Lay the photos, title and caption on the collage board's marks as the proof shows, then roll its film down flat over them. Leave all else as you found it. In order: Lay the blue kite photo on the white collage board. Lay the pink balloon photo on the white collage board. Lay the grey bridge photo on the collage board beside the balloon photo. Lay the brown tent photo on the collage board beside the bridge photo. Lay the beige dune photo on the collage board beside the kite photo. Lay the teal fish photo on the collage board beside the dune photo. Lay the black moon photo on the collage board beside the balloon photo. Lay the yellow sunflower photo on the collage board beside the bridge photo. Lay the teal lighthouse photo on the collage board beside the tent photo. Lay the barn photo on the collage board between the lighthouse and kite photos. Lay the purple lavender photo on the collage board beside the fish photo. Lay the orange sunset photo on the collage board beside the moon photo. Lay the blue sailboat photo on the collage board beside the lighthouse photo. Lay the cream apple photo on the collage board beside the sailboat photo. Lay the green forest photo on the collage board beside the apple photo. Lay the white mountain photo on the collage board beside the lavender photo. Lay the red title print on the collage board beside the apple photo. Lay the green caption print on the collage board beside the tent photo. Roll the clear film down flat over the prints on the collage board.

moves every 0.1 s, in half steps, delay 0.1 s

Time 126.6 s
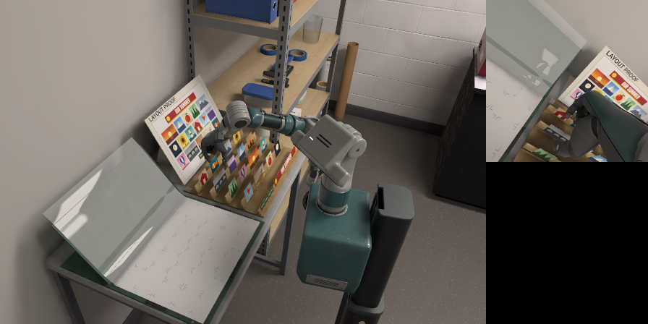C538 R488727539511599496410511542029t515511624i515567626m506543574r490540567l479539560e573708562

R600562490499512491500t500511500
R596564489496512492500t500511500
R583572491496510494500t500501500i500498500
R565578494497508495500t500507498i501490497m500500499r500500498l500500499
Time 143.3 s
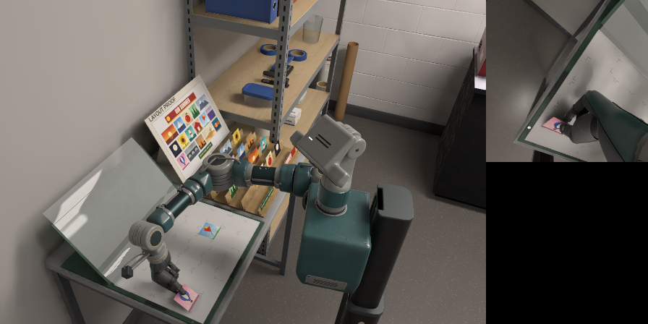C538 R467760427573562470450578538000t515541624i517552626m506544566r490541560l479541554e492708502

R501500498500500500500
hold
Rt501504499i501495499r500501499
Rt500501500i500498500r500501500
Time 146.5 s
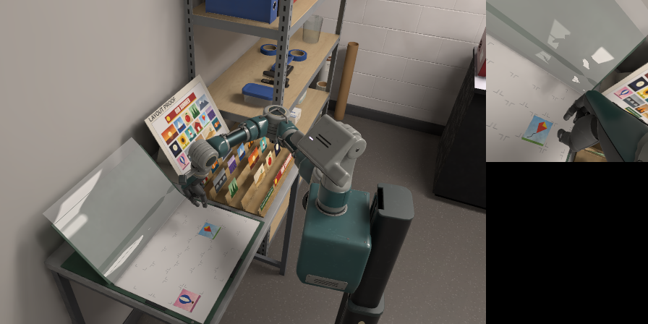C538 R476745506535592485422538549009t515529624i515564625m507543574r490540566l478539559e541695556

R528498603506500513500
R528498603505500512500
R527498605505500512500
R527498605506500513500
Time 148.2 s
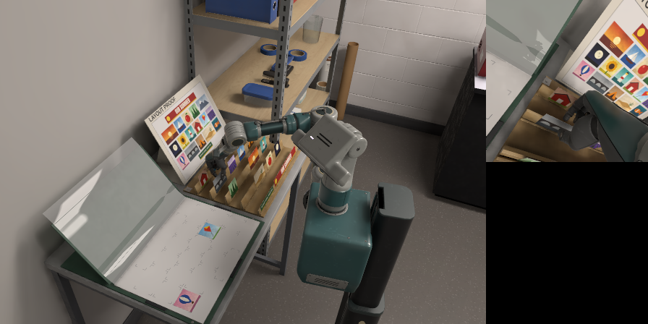C538 R488755554517598492416518552005t515532624i516561625m507543574r490540566l478539559e582697562

Rt500504500i500496500
Rt500504500i500496500
Rt499504500i500495500
Rt499504500i500496500
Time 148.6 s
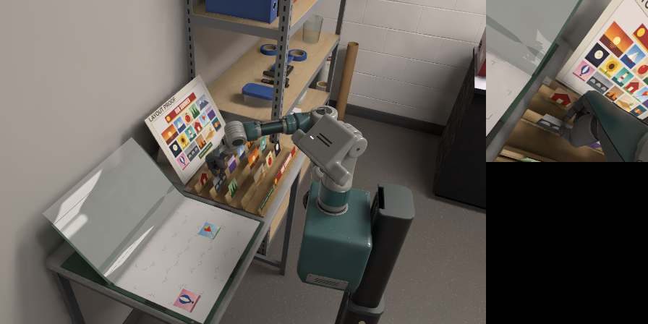C538 R488755554517598492416518552000t515536624i516557625m507543574r490540566l478539559e582697562

Rt500504500i501495500
Rt500504500
R503486497t500502499i500498499
R504464495t501505498i501495498m500500497r500500498l501500498
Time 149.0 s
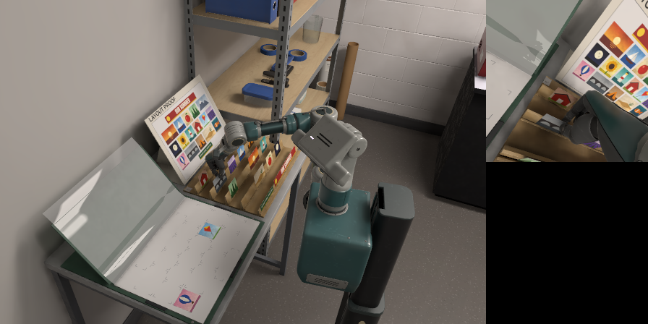C538 R488755554517598492416518552000t515540625i517553626m507543574r490540566l478539559e582697562

R503446478499500497500i501495498r500500497
R498444449498500493500t501510497i501494498m500500497l501500497
R490460421496500486500t501510498i501496499m500500497r500500497
R484482400493500483500i500496499m500500497r500500497l500500498
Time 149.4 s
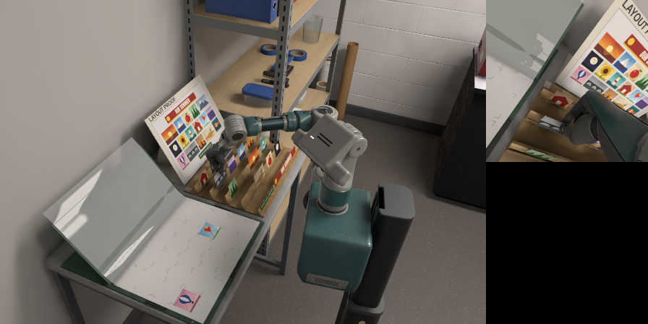C538 R488746550519598491417520552000t515539625i517549625m507543571r490540564l479539557e581697562

R482500393492500480500m500500497l500501498
R483508389492500480500
R485508390492500480500i501493498m500501498r499501498l500501498
R485508390492500480500
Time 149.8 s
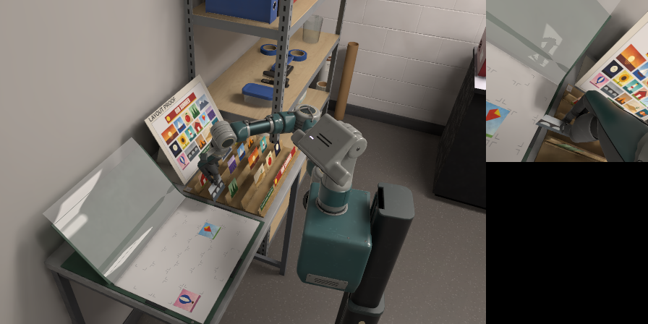C538 R485745529531594486420533550000t515541625i517552626m507543568r490540561l479540555e563697562

R487508391492500480500
R487508391492500480500
R488506389492500480500
R488508389492500480500
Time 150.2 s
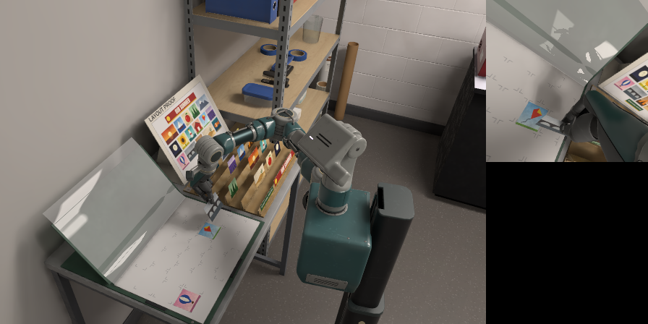C538 R482747503545587480427549548000t515541625i517551626m507544567r490541559l479540554e538699555

R487508391492500480500
R487508391492500480500
R487508391494500481500e416466441
R488510389491500482500e422464437
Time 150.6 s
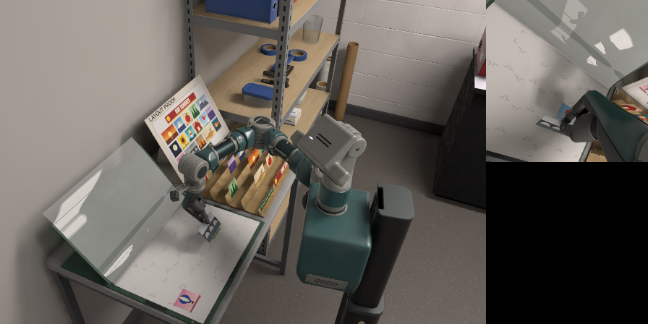C538 R480748484556580476433560545000t515541625i517551626m507544567r490541559l478540554e524701547

R487506391491500482500
R487510391492500480500
R487514397493502483500
R490526408492502485500
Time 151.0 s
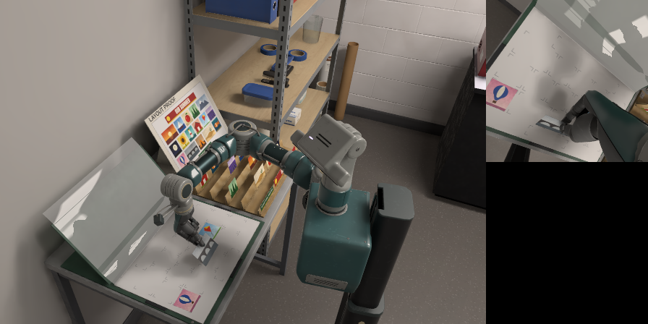C538 R477749461566570472442571541000t515541625i517551626m507544567r490541559l478540554e508698532

R494536433494500487500
R497542463
R500536485
R503520497
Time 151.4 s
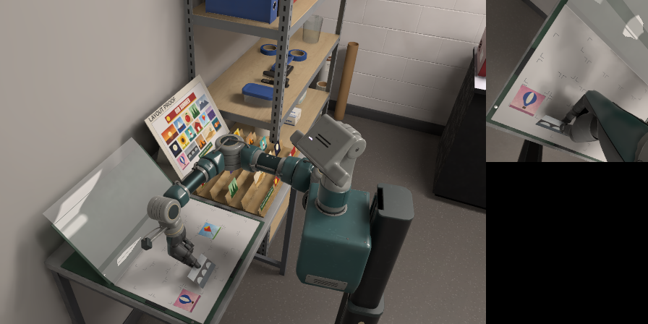C538 R475757447572562470449577538000t515541625i517551626m507544567r490541559l478540554e500705521

hold
hold
hold
R499506497502504501500
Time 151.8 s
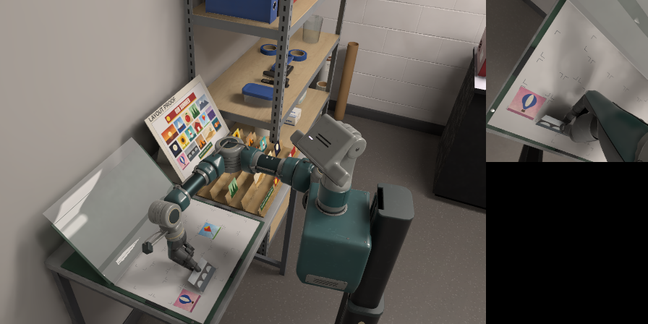C538 R476759447572562470449577538000t515541625i517551626m507544567r490541559l478540554e501705521

R499512497502506501500
hold
R503504499500502500500
hold
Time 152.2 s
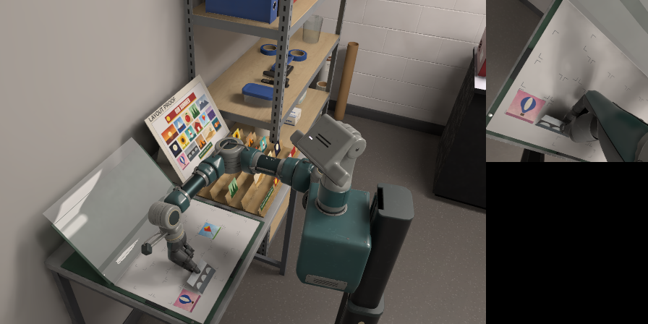C538 R475760446571563468450577540000t515541625i517551626m507544567r490541559l478540554e501706521

hold
Rt502506498i501495499
Rt500502500i500499500
Rt500499500i500501500
R501498496t500498500i500501500
